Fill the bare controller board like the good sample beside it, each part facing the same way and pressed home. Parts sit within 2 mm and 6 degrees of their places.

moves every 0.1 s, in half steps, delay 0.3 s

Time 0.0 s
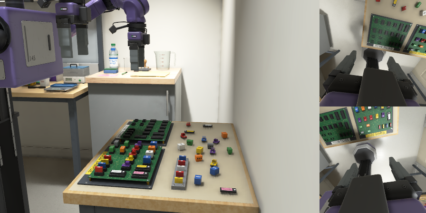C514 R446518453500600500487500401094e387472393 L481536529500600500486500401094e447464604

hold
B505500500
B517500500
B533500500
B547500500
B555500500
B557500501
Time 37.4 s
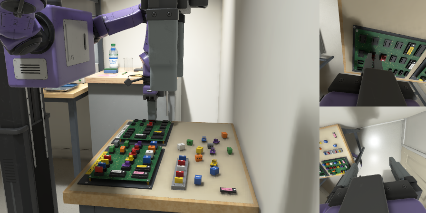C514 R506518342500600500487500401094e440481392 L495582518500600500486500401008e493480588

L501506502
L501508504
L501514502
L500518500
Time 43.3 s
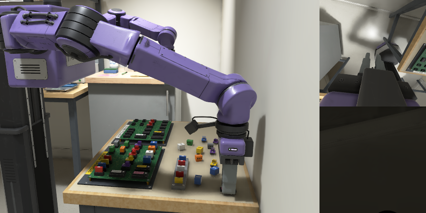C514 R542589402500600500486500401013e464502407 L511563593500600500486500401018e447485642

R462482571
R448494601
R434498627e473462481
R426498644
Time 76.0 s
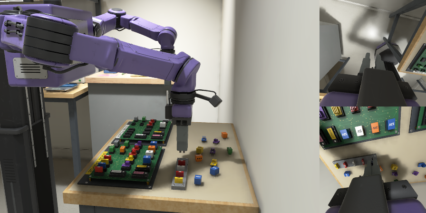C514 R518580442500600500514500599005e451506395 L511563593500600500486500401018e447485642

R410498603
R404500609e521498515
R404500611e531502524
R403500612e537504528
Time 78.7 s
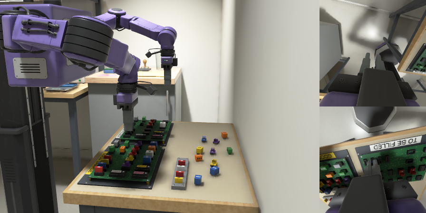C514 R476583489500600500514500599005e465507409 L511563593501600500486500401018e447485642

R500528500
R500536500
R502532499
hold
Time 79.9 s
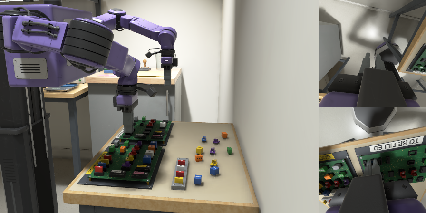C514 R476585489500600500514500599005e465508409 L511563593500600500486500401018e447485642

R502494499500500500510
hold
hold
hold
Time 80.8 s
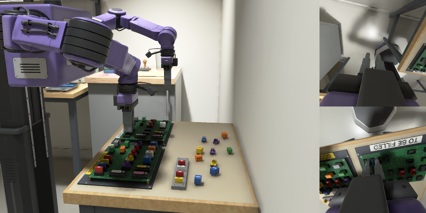C514 R476583489500600500514500599015e465508409 L511563593500600500486500401018e447485642

R552492425e451500448
R572498400
R583500383
R589502376
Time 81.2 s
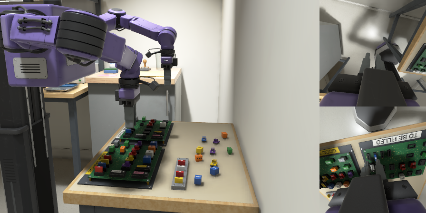C514 R480578483500600500514500599020e461504403 L511563593500600500486500401018e447485642

R592500373e448504461
R592500373
R593500370
R589500376499498498500
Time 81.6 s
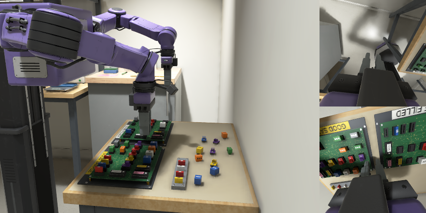C514 R493579466500600500514500599020e453504396 L511563593501600500486500401018e447484642

R580502386
R566510407
R550526431e503516503
R531530458e507522506
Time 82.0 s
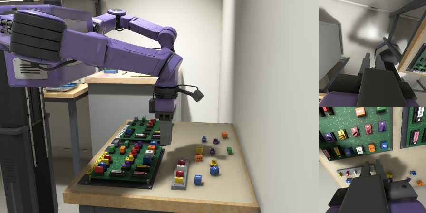C514 R509579445500600500513500599020e447504392 L511563593501600500486500401018e446485642

R515524479e503514503
Re503508503
hold
R499500503500500500500
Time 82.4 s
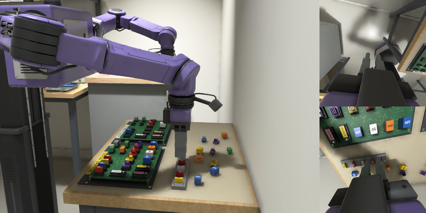C514 R517583433500600500513500599020e447507392 L511563593501600500486500401018e447485642

hold
R501502502
R501512502
R501522502500502500500
R499528503
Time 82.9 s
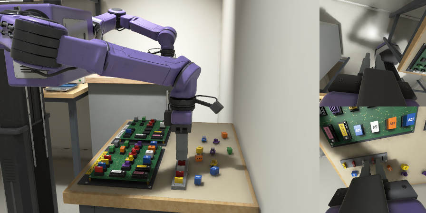C514 R517583433500600500513500599020e447507392 L511563593501600500486500401018e447485642

R500526500
R500518500
R500510500500500500480
hold
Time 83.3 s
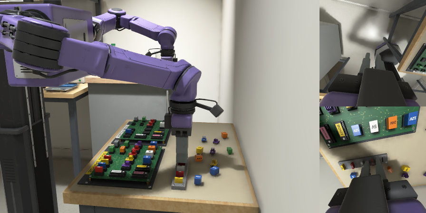C514 R517586433500600500513500599020e448508393 L511563593501600500486500401018e447485642

hold
hold
R500496500
R500470500
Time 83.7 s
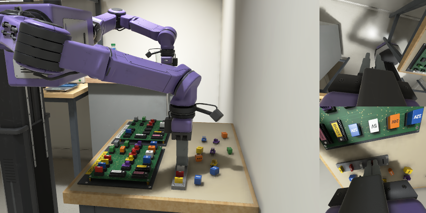C514 R517588433500600500514500599005e448509393 L511563593501600500486500401018e447485642

R498442501
R488430513
R474438527
R453462555
R436482577e494492496
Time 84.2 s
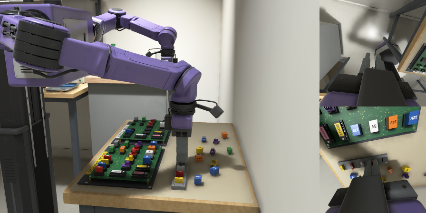C514 R517583433500600500514500599005e447506392 L511563593500600500486500401018e447485642

R420494596
R412498608
R406498615e517502510
R404500616
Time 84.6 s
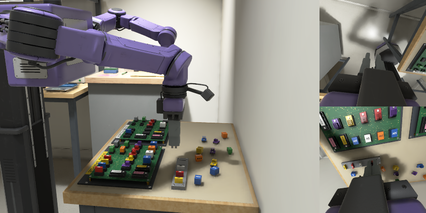C514 R509576443500600500514500599005e446503391 L511563593500600500486500401018e447485642

R404500616
R407500612
R413500606e553500541
R421502594
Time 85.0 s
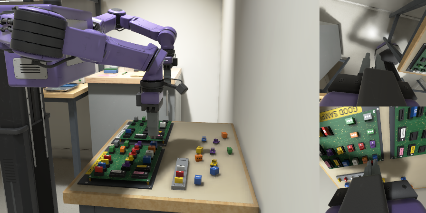C514 R493576461500600500514500599005e450503393 L511563593500600500486500401018e447485642

R438508572
R456516552
R477528529
R490536513
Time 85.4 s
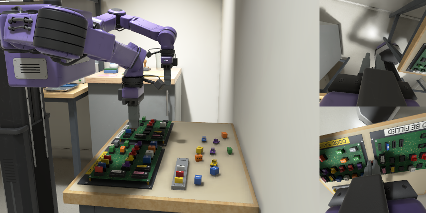C514 R479576479500600500514500599005e458503401 L511563593501600500486500401018e447485642

R497530503
hold
R499504498
hold
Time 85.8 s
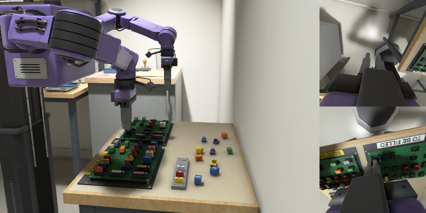C514 R475580484500600500514500599005e461505403 L511563593501600500486500401018e447485642

hold
hold
R502506499
R502510499
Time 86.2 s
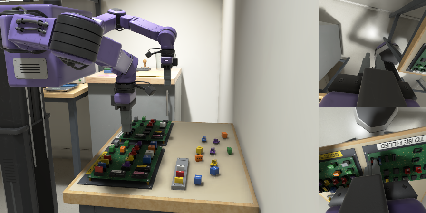C514 R475582484500600500514500599005e461506403 L511563593501600500486500401018e447485642

R499512498
R499508496
R499508498e497512499
R501510502500502500500
R501518502
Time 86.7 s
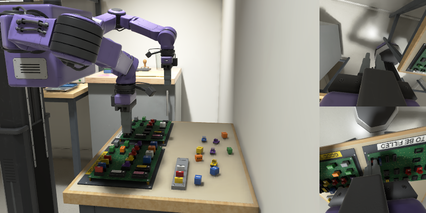C514 R475583484500600500514500599005e461506403 L511563593501600500486500401018e447485642

R500524500
R499530498
R499534498
hold
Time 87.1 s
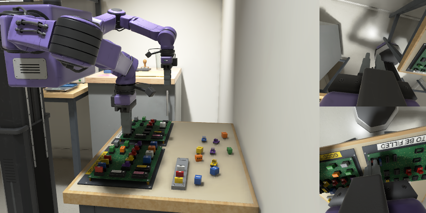C514 R475584484500600500514500599005e461507404 L511563593501600500486500401018e447485642

R499526498
R499512498
R500498500
R500494500
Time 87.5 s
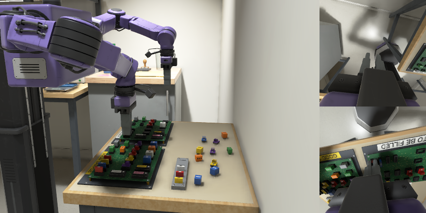C514 R475585484501600500514500599005e461508404 L510563593501600500486500401018e447485642

hold
hold
hold
hold
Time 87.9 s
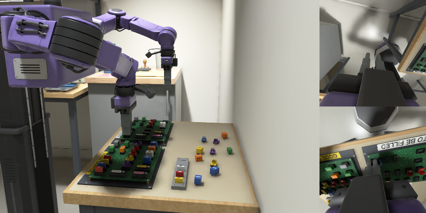C514 R475585484500600500514500599005e461507404 L511563593500600500486500401018e447485642

hold
R500494500500500500510
hold
hold
hold
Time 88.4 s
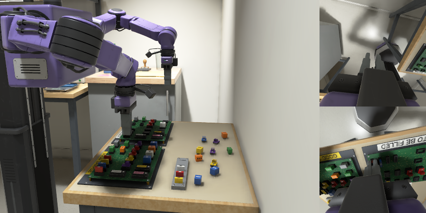C514 R475584484500600500514500599014e461507404 L511563593500600500486500401018e447485642

R499492498
R499476498e497492497
R507468495500504500500
R520472486500512500500
R546484469500528500514
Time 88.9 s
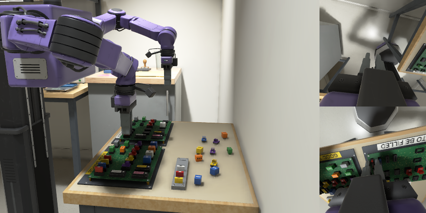C514 R475584484500600500514500599015e461507404 L511563593501600500486500401018e447485642

R572492448500544500500
R596498432500558500500e473496474
R610500420500568500500
R619500414500574500500
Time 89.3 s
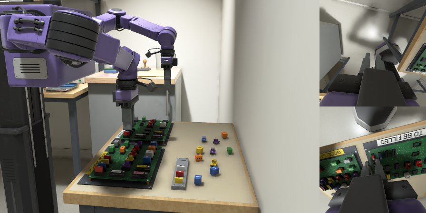C514 R479579481500600500523500597029e459503401 L511563593501600500486500401018e447485642

R623500410498576501500e493496494
R623502410498576501500
R624504412500576500500
R619512416499574498500
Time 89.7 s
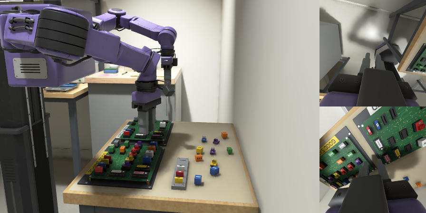C514 R495579469500600500554500584029e456503398 L511563593501600500486500401018e447485642

R609522422499568498500e524510523
R590526434499556498500e524516523
R567524452499542498500e522518522
R542516470499526498500
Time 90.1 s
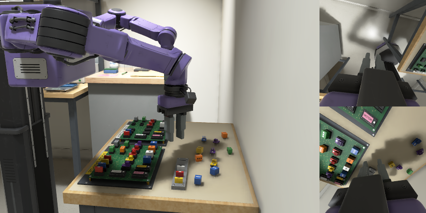C514 R518580453499600500588500548029e458503400 L511563593501600500486500401018e447485642

R520508486
hold
hold
hold
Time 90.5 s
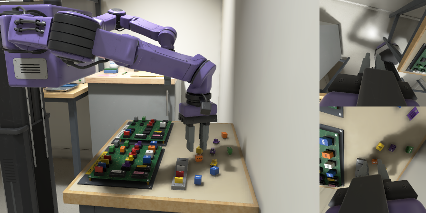C514 R529583445499600500596501526029e461505403 L511563593501600500486500401018e447485642

R501514502
R501526502
R499534503
R500528500
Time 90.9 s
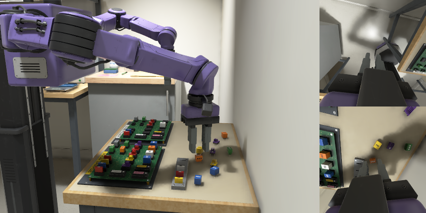C514 R530584445500600500597500525029e461505403 L511563593501600500486500401018e447485642

R499518498
R500510500500500500471
hold
hold
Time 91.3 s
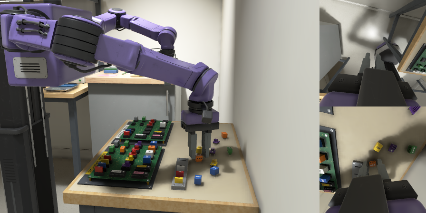C514 R530589445500600500597500525029e462507404 L511563593501600500486500401018e447485642

hold
R500496500
R500472500
R498444501
R489442515500494500500e494478491
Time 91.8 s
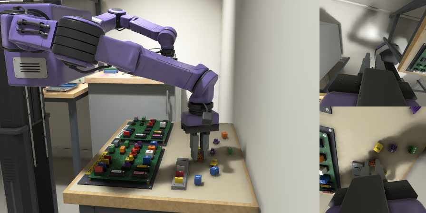C514 R530589445500600500597500525018e462507404 L511563593501600500486500401018e447485642

R477458535500484500500
R459474566500468500500
R445474593500456500500
R430476616500446500500e514490514
